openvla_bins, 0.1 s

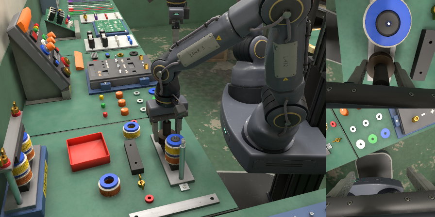R 44 -245 1054, 0 84 55, 2 -55 84, 110. L 11 80 884, 0 84 55, -96 15 -23, 56. Base. Camera 604, 0 -84 -55

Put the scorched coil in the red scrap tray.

128 128 128 128 128 128 255 128 126 126 128 128 129 106 128 128 128
